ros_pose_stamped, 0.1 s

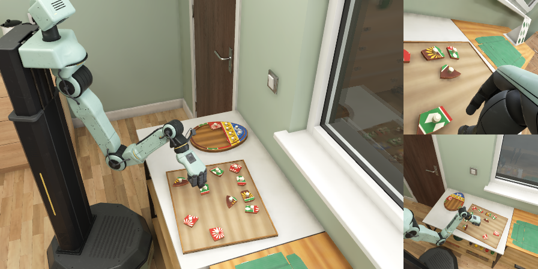R 588 -124 834, 0 1 -100, 72 -69 -1, 10, tips 19 35 149, 21 77 150, 8 52 89, -13 48 80. Base. Camera 762 -1345 2025, -10 79 -60, 99 11 -2
pose: {position: {x: 0.5877, y: -0.1244, z: 0.8343}, orientation: {x: -0.919, y: -0.394, z: 0.000, w: 0.004}}
gripper: {position: 0.0104}
thumb: {thumb_x: 0.0194, thumb_y: 0.0353, thumb_z: 0.1488}
index: {index_x: 0.0209, index_y: 0.0773, index_z: 0.1503}
middle: {middle_x: 0.0077, middle_y: 0.0523, middle_z: 0.0893}
ring: {ring_x: -0.0133, ring_y: 0.0484, ring_z: 0.0797}
base: {forward: 0.0000, left: 0.0000, turn_left: 0.000}

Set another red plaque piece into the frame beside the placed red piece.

pose: {position: {x: 0.5845, y: -0.1830, z: 0.8311}, orientation: {x: -0.920, y: -0.393, z: 0.000, w: 0.001}}
gripper: {position: 0.0102}
thumb: {thumb_x: 0.0195, thumb_y: 0.0353, thumb_z: 0.1490}
index: {index_x: 0.0208, index_y: 0.0771, index_z: 0.1503}
middle: {middle_x: 0.0074, middle_y: 0.0525, middle_z: 0.0888}
ring: {ring_x: -0.0133, ring_y: 0.0484, ring_z: 0.0798}
